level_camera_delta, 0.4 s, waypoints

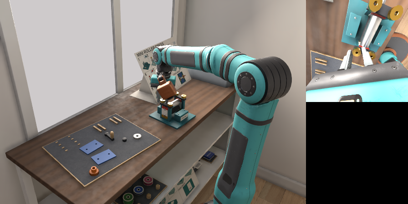R 56 626 1185, 0 100 0, 99 0 -16, 29. Camera 740, 1 47 88, 100 -2 0

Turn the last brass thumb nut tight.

R500500499500500500482
